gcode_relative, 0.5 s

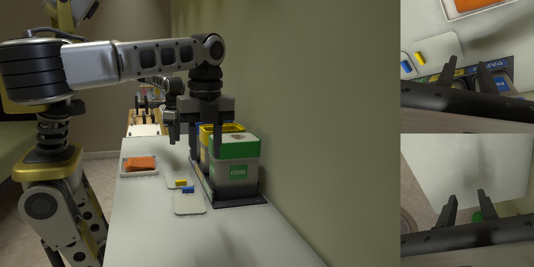R 355 -411 252, 1 0 -100, 100 -6 1, 38. L 380 90 131, 0 0 -100, 52 85 0, 38. Base. Camera 194 -959 457, 25 93 -27, 96 -26 0

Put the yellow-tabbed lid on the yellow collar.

T1 G91 G1 X-2.2 Y-3.6 Z0.2
T2 G91 G1 X-5.7 Y-102.4 Z-38.2 A0.2 B-0.1 C19.6 S37.9
